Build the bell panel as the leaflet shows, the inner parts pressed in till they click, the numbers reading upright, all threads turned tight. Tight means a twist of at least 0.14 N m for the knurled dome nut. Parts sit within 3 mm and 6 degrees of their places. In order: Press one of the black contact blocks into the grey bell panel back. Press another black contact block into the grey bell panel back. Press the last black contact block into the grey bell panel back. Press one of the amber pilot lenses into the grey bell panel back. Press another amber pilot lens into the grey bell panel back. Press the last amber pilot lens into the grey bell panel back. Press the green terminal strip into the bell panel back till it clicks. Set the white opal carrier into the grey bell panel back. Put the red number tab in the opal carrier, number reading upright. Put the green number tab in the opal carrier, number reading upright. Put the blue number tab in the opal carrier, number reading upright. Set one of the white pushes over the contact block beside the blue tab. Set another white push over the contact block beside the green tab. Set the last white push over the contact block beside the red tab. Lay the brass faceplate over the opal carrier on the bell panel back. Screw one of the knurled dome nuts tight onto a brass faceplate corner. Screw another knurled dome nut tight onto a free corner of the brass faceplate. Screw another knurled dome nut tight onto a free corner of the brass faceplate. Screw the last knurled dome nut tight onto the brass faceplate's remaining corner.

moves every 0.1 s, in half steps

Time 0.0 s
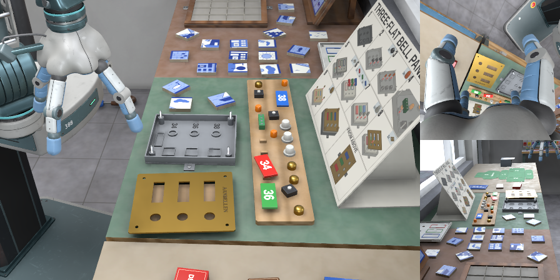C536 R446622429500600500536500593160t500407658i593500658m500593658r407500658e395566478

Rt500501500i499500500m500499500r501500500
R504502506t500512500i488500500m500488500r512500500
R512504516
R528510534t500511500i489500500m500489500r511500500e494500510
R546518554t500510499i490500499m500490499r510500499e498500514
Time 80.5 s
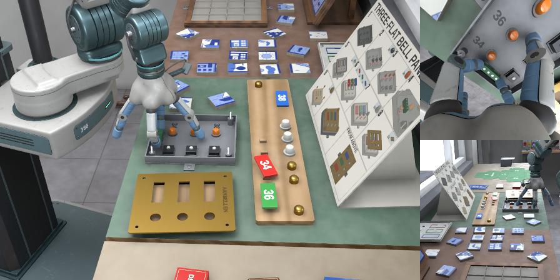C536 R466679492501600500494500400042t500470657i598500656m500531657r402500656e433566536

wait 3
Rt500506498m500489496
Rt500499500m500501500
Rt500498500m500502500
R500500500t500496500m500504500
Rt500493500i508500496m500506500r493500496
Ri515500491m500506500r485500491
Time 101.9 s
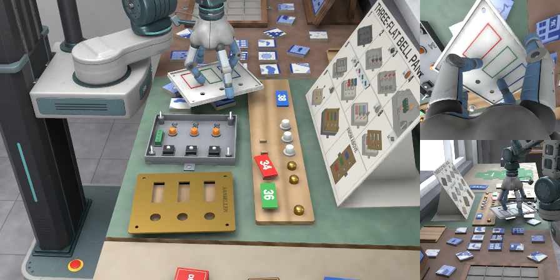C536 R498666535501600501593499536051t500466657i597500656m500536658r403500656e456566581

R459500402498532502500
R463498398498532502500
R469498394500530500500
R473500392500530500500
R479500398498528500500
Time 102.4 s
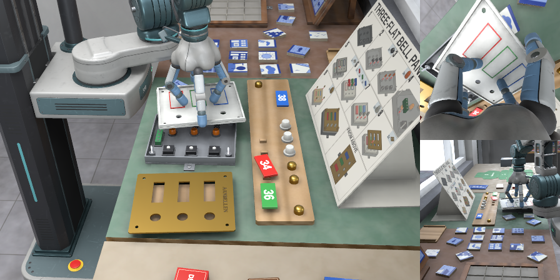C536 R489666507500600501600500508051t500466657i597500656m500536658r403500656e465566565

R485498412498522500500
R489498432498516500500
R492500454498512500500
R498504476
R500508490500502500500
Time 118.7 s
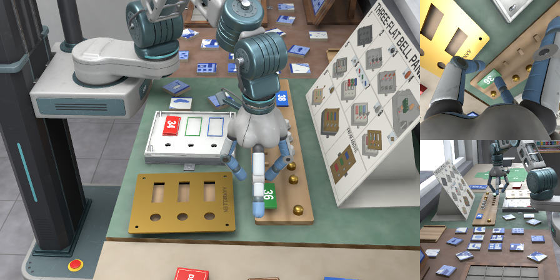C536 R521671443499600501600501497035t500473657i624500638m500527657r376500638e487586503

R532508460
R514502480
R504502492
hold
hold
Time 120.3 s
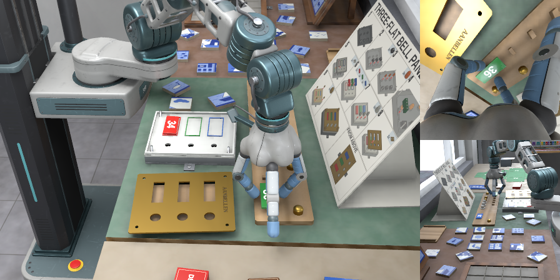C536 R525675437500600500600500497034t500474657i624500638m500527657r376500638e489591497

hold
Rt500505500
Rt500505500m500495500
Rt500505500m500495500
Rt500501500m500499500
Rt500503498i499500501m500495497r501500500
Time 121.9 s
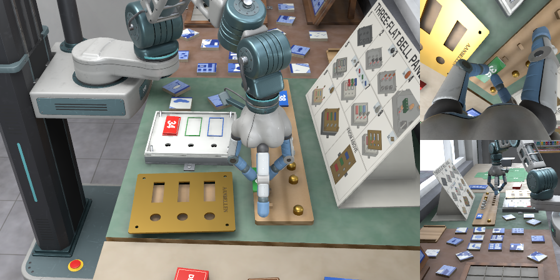C536 R520668445501600500600499497012t500484656i607500651m500515655r393500651e486583506

R437486603502502502500r508500504
R431496609502502502500r507500504
R431500611i496500502e465460606
R431500613502502502500e465468608
R431500613502504502500i496500502r502500501
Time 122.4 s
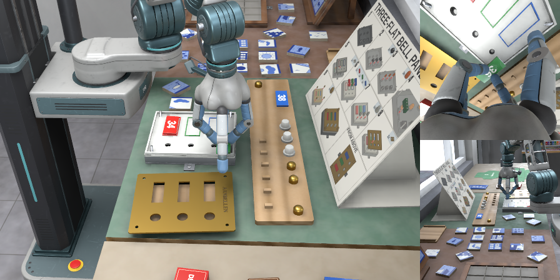C536 R502667474501600500600499496012t500484656i601500654m500515655r402500656e475570533

R433506605
R439514595
R453518576
R468518550
R482514528500502502500
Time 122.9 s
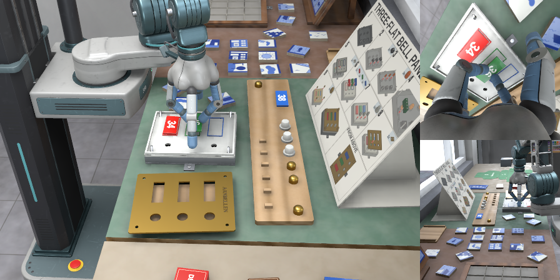C536 R488670496501600500600499495012t500484656i598500656m500515655r403500656e468566553

R494508512
hold
R500502498502500500500
hold
hold
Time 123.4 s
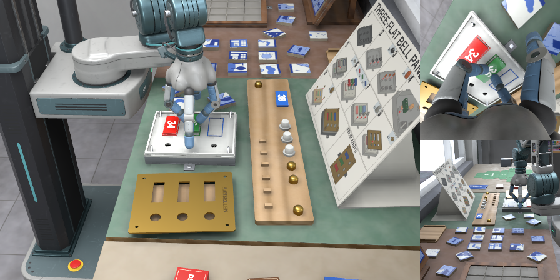C536 R487671497500600500600500494012t500484656i598500656m500515655r403500656e467566554

hold
R500502498
R500506496
R500508496
R498506498
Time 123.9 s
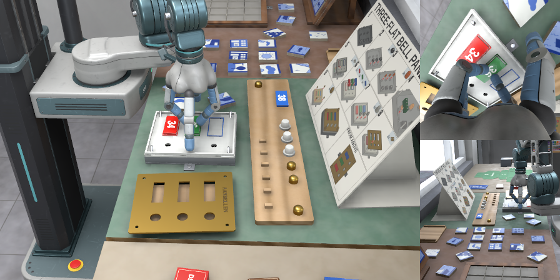C536 R487673497500600500600500494012t500484656i598500656m500515655r403500656e468566553

R498506500
R500504500
R500502502
R502502504
R502502506
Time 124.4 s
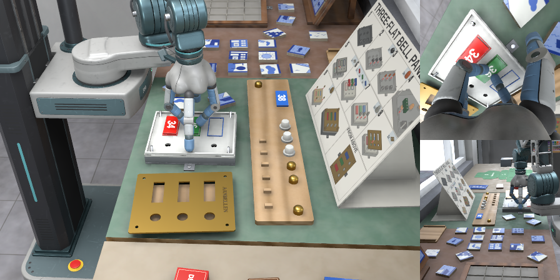C536 R487673497500600500600500494012t500485656i598500656m500515655r403500656e468566553

hold
R500500502i499500500
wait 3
Rt500503499i503500499m500495497r497500499
Rt500497500i512500494m500501499r487500493
Rt500491501i522500487m500509501r481500488
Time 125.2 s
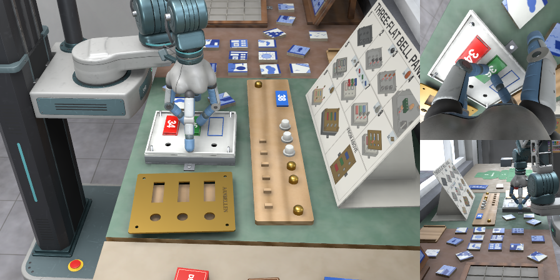C536 R487673498500600500600500494012t500484655i603500653m500515655r396500653e468566553

Rt500489502i519500487m500511502r482500488
Ri517500487m500510503r486500490
Ri508500493r489500491
R504492504i505500495
R514476510
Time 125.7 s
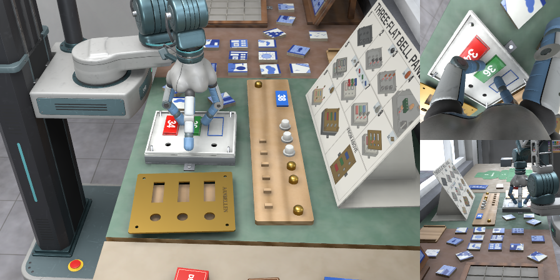C536 R487672498500600500600500494033t500474658i623500639m500526658r377500639e468566553

R534468522m500501500
R556476535
R578488549
R595496561
R605500567
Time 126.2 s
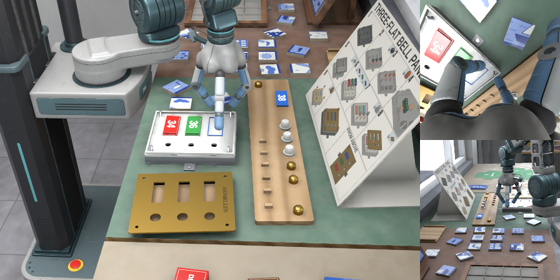C536 R506668511500600500600500494034t500474658i624500638m500526658r376500638e468566560

R609502569
R609508569500498500500
R609514569
R601520565
R588526555
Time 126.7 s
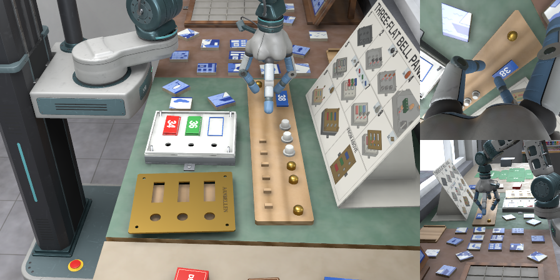C536 R534671529499600500600501494034t500474658i624500638m500527658r376500638e480569561

R566524541
R542516526
R522508512
R510504502
R502502500
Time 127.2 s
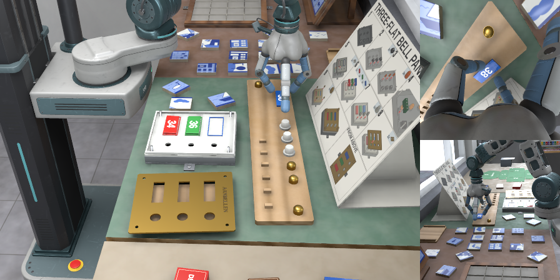C536 R543674534499600500600501494034t500474658i624500638m500527658r376500638e487572561

hold
hold
hold
R500506498500498500500
R500510496
R500512496
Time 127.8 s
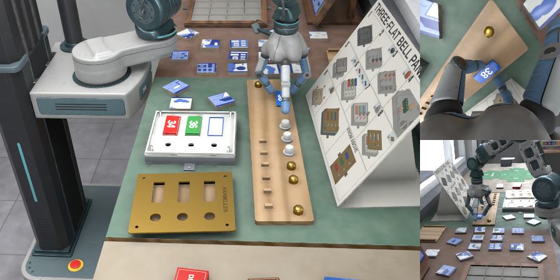C536 R543675534500600500600500495034t500474658i624500638m500527658r376500638e488572560

R500512498
R500510500
R500506500
hold
hold
R500500500t500505500m500495500
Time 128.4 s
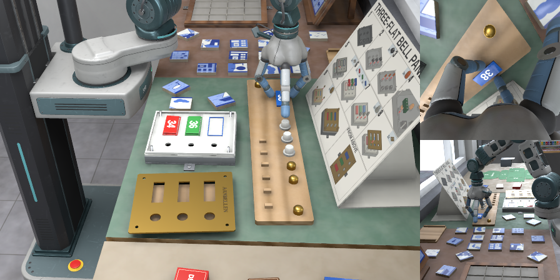C536 R543677534500600500600500495034t500474658i624500638m500527658r376500638e488573560

hold
Rt500505500m500495500
Rt500505500m500499500
Rt500505500m500500499
Rt500505500
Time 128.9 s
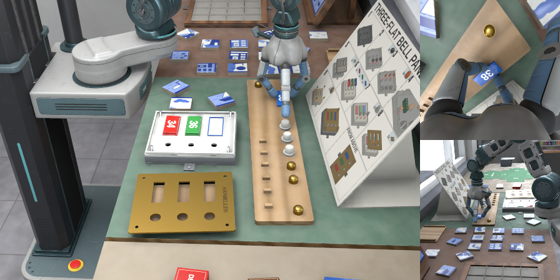C536 R543677534500600500600500495025t500481658i624500638m500524658r376500638e488573560

Rt500501499m500496498
Rt500503498i499500501m500490497r501500501
Rt500503498i497500503m500488496r504500503
Rt500504498i496500504m500491497r505500505
R500500500i495500505m500494497r506500505
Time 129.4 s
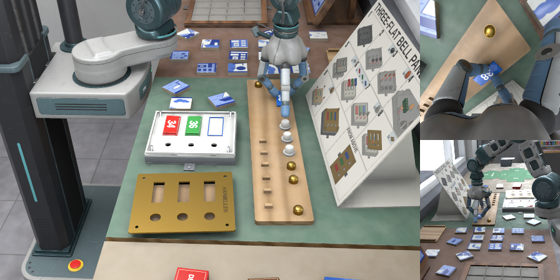C536 R543677534500600500600500495013t500485656i621500641m500517655r380500641e488573560

R500498500t500503498i493500505m500495498r507500505
R498494498t500503499i493500505m500495498r507500505
R490480492t500504498i493500505m500494497r507500505
R476464482i493500505m500493497r507500505
R454454466i493500505r507500505
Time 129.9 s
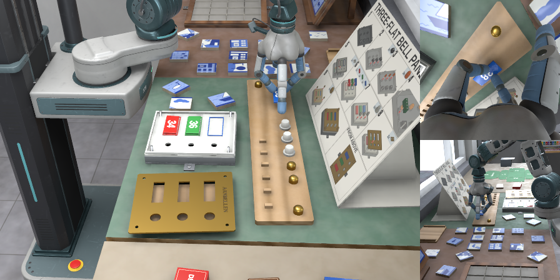C536 R539672531500600500600500495012t500485655i611500648m500516655r390500649e485571560

R434454449i493500505r507500505
R417470433500502500500i493500504r507500504
R405490423i493500504
R399500421r503500501
R399500421i495500503r503500501
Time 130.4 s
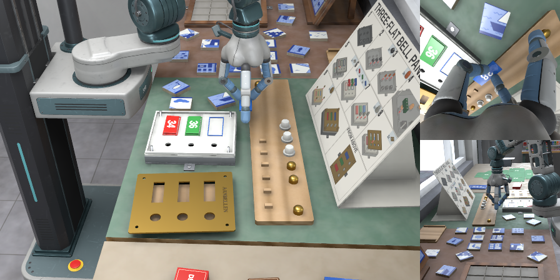C536 R515667512501600500600499495012t500485655i602500654m500516655r398500654e473567558

R409500429i496500502r504500502
R425502441500502502500
R448506460
R468510476
R484518488i499500500r502500501
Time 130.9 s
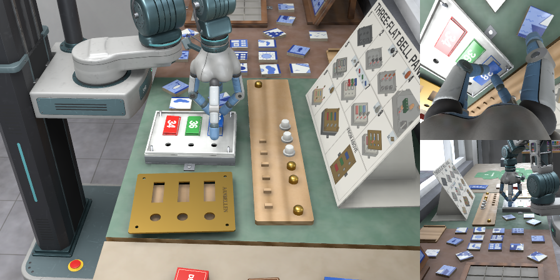C536 R500668500500600500600500494012t500485655i598500656m500516655r401500655e469566554

R496522496
R500516500
R502508500500500500500
hold
R500500500
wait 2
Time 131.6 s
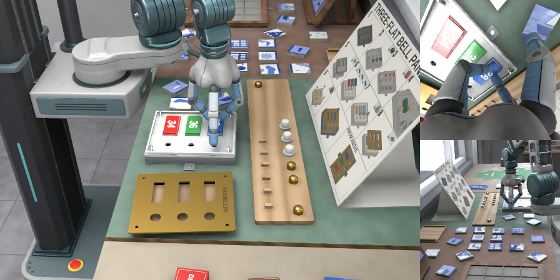C536 R500671500500600500600500494012t500485655i597500656m500516655r403500656e470566552

R498502500
R498506498
R498508498500498500500
R498508498
R498506500
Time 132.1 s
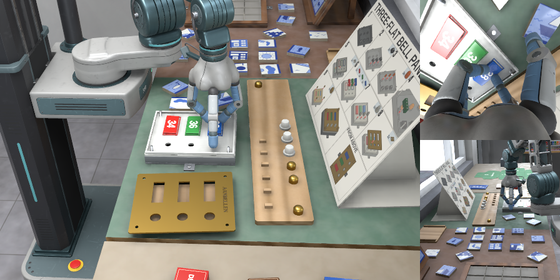C536 R499673499500600500600500495012t500486655i597500656m500516655r403500656e470567551

hold
R500504502
R500504504
R500504506
R500504508
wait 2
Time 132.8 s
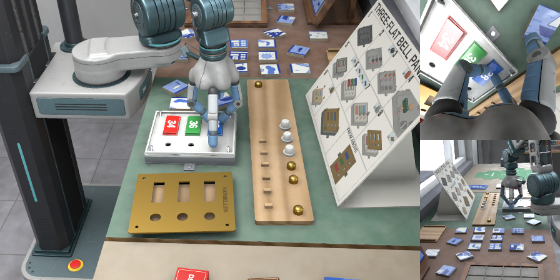C536 R499673500500600500600500495012t500486655i597500656m500517656r403500656e470567551

R500504502
R502504500
hold
R502504500500502500500
hold
hold
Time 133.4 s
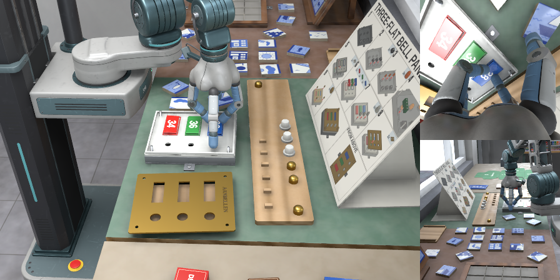C536 R500673500500600500600500494012t500486655i597500656m500516656r403500656e471567551

hold
Rt500503499i502500499m500494497r497500499
Rt500498500i512500494m500500499r487500493
Rt500492502i519500489m500506502r482500490
Rt500490502i520500487m500509502r479500485
Rt500490502i514500490r484500487
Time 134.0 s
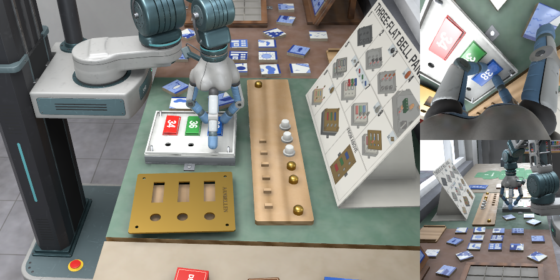C536 R500673500500600500600500494025t500478657i616500645m500521657r384500645e471567551

Rt500495501i511500491r489500491
Rt500499500
hold
R498496500
R496486500
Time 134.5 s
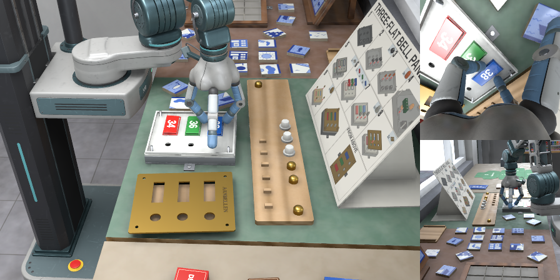C536 R499673500500600500600500494031t500475657i624500638m500525657r376500638e471567551

R486484502
R468492506
R444498509
R424500511
R416500513
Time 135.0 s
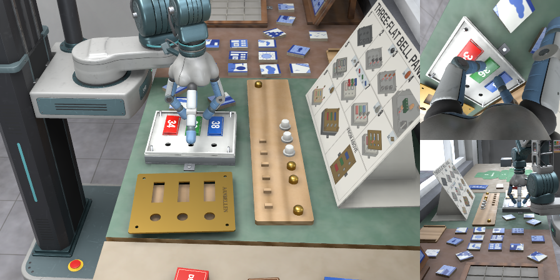C536 R486671502500600500600500494031t500475657i624500638m500525657r376500638e466566557

R422500513
R438500509
R458500508
R476502504
R490508502
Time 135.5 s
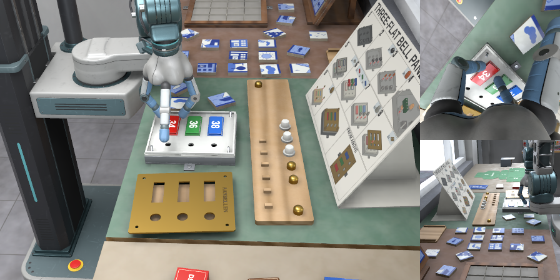C536 R473672504500600500600500494031t500475657i624500638m500525657r376500638e464566563

R498512500
R500510500
R502506500
R504502498
R506500498
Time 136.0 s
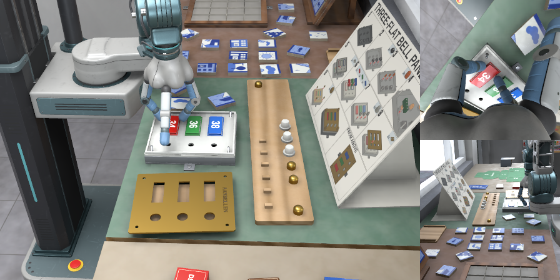C536 R474673504500600500600500494031t500475657i624500638m500525657r376500638e464566561

R506500500
R506500500
hold
hold
hold
R500486500t500502499m500496499
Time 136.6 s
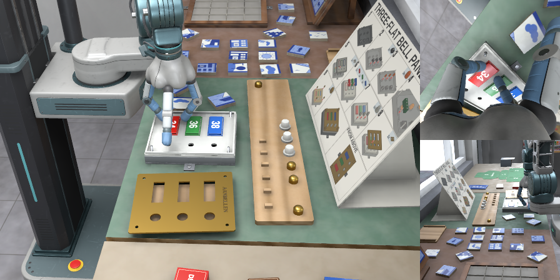C536 R475673504500600500600500494031t500475657i624500638m500525657r376500638e464566561

R502474500t500505498i497500502m500492497r502500502
R520480498500502500500t500502500i499500500m500497499r500500499
R546492496500506500500t500499501i501500499m500502501
R582498495500510500500
R612500491500512500500e526502464
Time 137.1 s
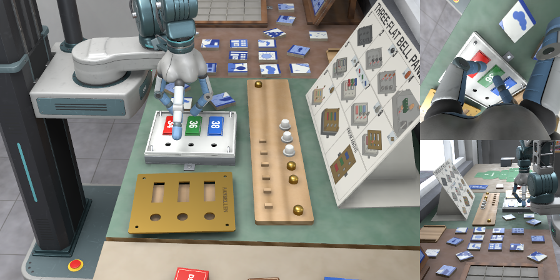C536 R484669503499600500599501489027t500477657i624500638m500523657r376500638e465566560

R626500491500514498500
R630502491500514498500
R630500489500514498500
R630500489500514498500
R630502491500514498500
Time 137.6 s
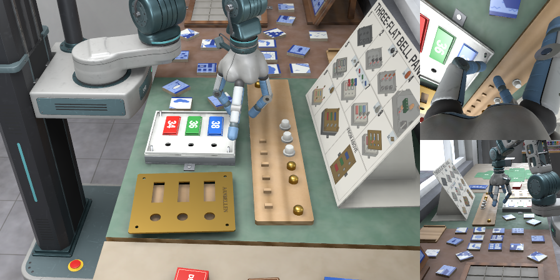C536 R519669501499600501597501476029t500476657i625500638m500524657r376500638e478569548

R622504491500514498500
R596506491500510498500
R564504493498506498500
R532504494498504496500
hold
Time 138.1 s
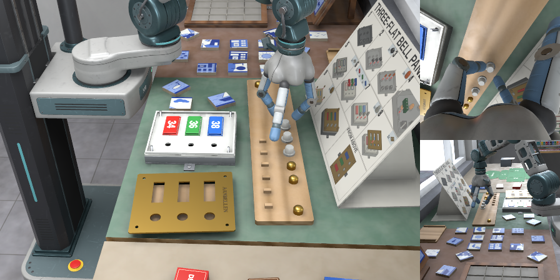C536 R541671500499600500595501468029t500476657i625500638m500524658r376500638e491575541

R498500498500500498500
hold
R500500500
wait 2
R500508498
R500518498
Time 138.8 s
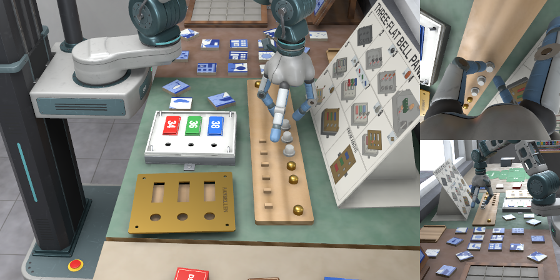C536 R541671499500600500595500468029t500476657i625500638m500524658r376500638e491575541

R500524498
R500522500
R500518500
R498512500
R500506500
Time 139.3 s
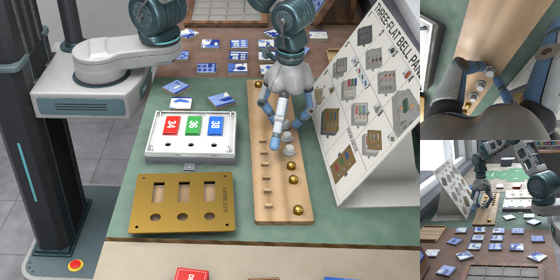C536 R541677499500600500595500468029t500476657i625500638m500524658r376500638e493577540

R500502500
hold
hold
Rt500505500m500495500
hold
Rt500505500m500495500
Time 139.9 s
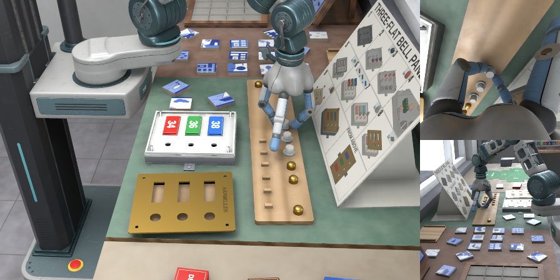C536 R541677499500600500595500468021t500480657i625500638m500520658r376500638e493577540

Rt500505500m500495500
Rt500505500m500495500
Rt500505500m500495500
Rt500502498i498500501m500495497
Rt500504497i494500505m500491495r504500503
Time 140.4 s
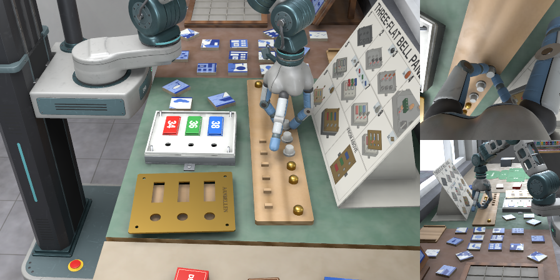C536 R541677499500600500595500468015t500483658i623500638m500518658r376500638e493577540

R500496500i493500506r507500506
R500486500t500507497i493500505m500491496
R492472496i493500505r507500505
R478460488500502500500i493500505r507500505
R450460476500506500500t500506498i495500504r507500505
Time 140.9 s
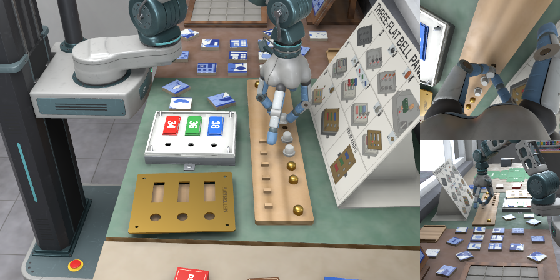C536 R538670497500600500595500467014t500484657i613500646m500517658r386500646e490575541

R420474463500508500500i495500504r507500505
R398488453500508500500i494500504r507500505
R388494447502510502500i493500504r507500504
R386498447502510502500i493500504r505500503
R392500449500510500500
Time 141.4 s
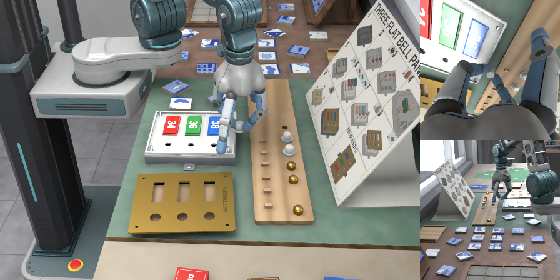C536 R510668484501600501591500459014t500484658i605500652m500517658r395500652e478570539

R410502457500508500500i496500502r503500501
R438504471500506502500
R466508484
R488510494
R498508498
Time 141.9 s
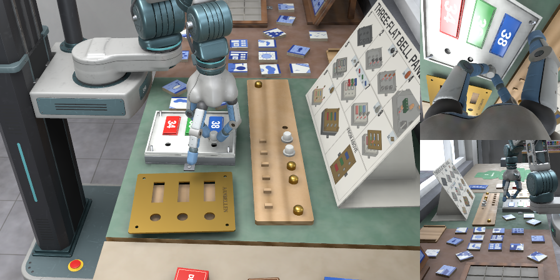C536 R498669478500600500590500456014t500484658i602500653m500517658r398500653e473569536

R502506500
hold
hold
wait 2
R498506500
R498510502
